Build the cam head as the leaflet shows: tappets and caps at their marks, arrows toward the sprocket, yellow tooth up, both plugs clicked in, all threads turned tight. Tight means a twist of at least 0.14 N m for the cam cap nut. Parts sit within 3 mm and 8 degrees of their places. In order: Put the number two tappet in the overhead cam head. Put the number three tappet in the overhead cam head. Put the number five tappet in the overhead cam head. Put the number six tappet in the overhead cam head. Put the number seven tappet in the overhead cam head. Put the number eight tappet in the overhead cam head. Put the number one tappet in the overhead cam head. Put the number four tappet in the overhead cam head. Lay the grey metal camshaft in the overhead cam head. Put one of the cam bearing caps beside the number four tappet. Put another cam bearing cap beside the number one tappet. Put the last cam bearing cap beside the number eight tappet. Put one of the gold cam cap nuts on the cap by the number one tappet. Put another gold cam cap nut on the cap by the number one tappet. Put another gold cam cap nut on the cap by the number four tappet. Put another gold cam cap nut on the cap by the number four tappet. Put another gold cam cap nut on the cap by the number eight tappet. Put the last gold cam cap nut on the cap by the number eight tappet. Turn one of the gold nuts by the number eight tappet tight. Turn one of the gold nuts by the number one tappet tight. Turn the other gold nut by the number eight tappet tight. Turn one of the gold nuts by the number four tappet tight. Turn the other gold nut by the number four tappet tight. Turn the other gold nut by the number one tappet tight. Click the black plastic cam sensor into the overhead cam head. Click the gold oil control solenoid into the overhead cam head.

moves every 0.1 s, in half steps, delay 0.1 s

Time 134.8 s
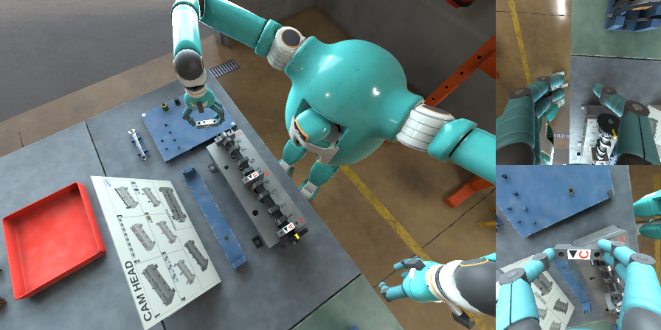C565 R463655362500600499597500525067t500456645i512536647m488544647e454603436 L582645242500600500415500448042t500531645i512471646m488471647e651594267

R551498479500464500500t500504500i500501500
R526510490498480499500t500503500
R508510497
R500506500m500494500
R500502500501500498500
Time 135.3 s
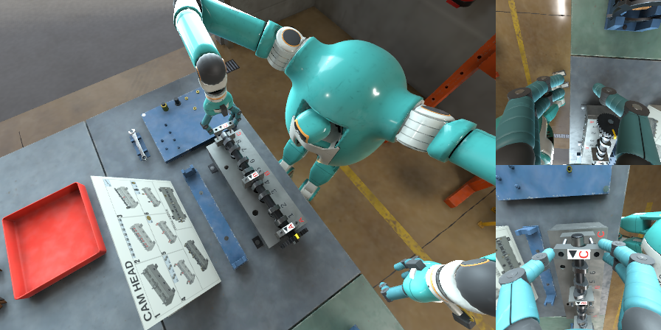C565 R475655357500600499585500552068t500455646i512537647m488544647e452602429 L582645242500600500415500448042t500531645i512471646m488471647e651594267

hold
R500500500500500500500t500504500
R498504499499496502500m500493500
R498512499502490505500
R499518497503490503500
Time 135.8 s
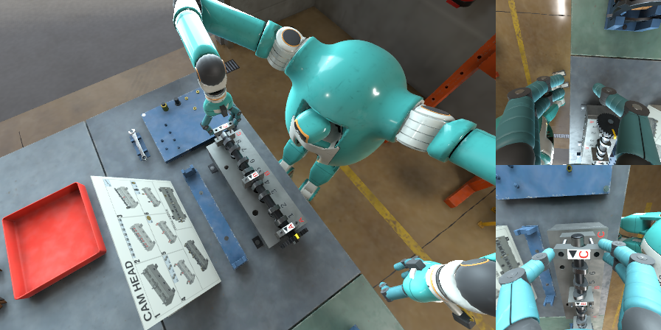C565 R475655357501600499585500553068t500455646i512537647m488544647e452602429 L582645242500600500415500448042t500531645i512471646m488471647e651594267

R499520497
R500522500i500499500
R499528502499500502500t500505500
R500528500
R500522500
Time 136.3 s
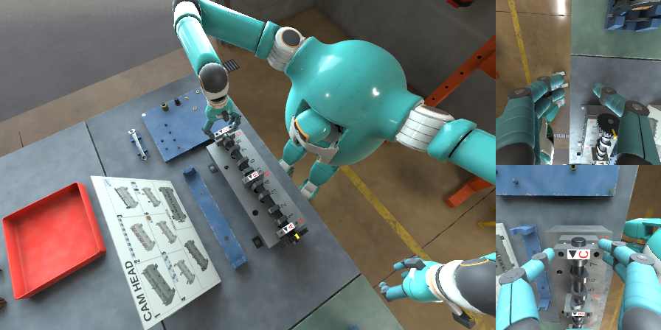C565 R474662357498600500582501557068t500455646i512537647m488544647e451604428 L582645242500600500415500448042t500531645i512471646m488471647e651594267

R500514500t500504500
hold
Ri500501500
Rm500494500
hold
Rt500502500i500502500m500496500
Rt500496502i500508501m500503502
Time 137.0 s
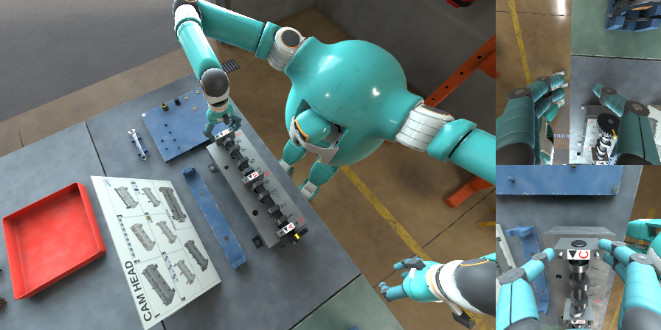C565 R474665357498600500582501557068t500455646i512537647m488544647e451606428 L582645242500600500415500448042t500531645i512471646m488471647e651594267

Rt500482502i500522502m500517502
Rt500476501i500532500m500522501
Rt500477498i500524499m500523498
Rt500488498m500515497
Rt500494499i500507498m500508498
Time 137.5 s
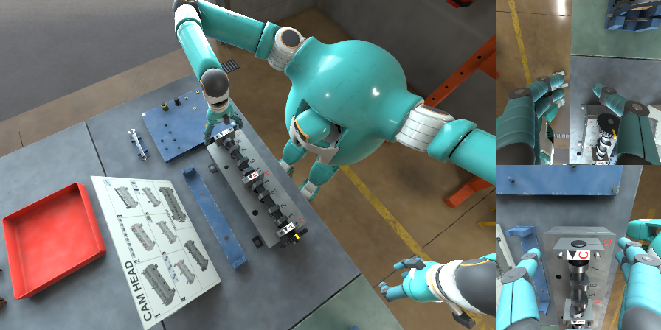C565 R474665357498600500582501557123t500429647i512569648m488569648e451606427 L582645242500600500415500448042t500531645i512471646m488471647e651594267

Rt500497499
Rt500497499
R500492500t500508500i500492500m500491500
R500478500t500512500i500488500m500488500
R499468502500506500500t500511500i500489500m500489500
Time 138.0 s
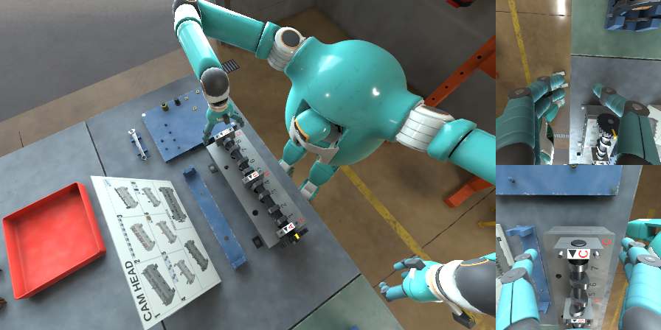C565 R474664357498600500582501557126t500427646i512571647m488571647e451605427 L582645242500600500415500448042t500531645i512471646m488471647e651594267

R494466508500516500500t500508499i500490499m500490499
R489470515500526500500t500506500i500489500m500489500
R484478521500534500500t500506500i500489500m500489500
R480484526500538500500t500506500i500488500m500488500
R478488530500542500500t500507500i500488496m500488496
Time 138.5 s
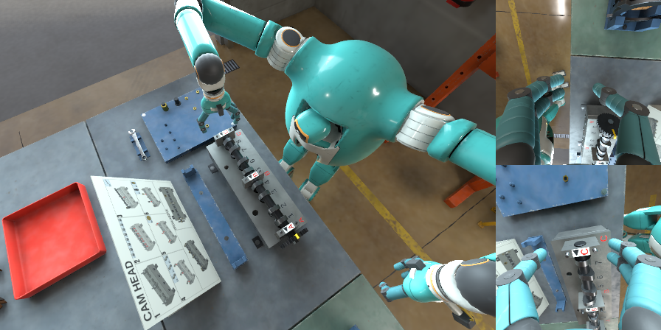C565 R471656361498600500593501538091t500443646i512551647m488551647e453603432 L582645242500600500415500448042t500531645i512471646m488471647e651594267

R477494531502542501500t500508500i500488491m500488491
R477500531502540501500t500508500i500487485m500487485
R478504530500540500500t500509496i500489488m500489488
R481506529500538500500t500509492i500490493m500490493
R481506527500536500500t500509489i500491498m500490498
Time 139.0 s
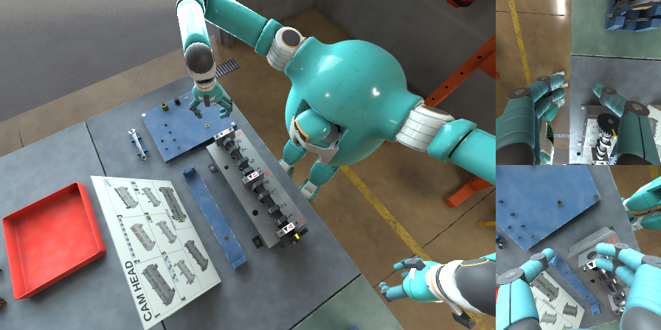C565 R465655369499600501600501499057t500456644i512530632m488530632e456602441 L582645242500600500415500448042t500531645i512471646m488471647e651594267

R482508525500534500500t500512487i500487499m500488499
R482510525500534500500t500511491m500489500
R483514523500532500500t500508495i500495500m500495500
R485516519500532500500t500506499i500497500m500497500
R486516520500532500500t500505500
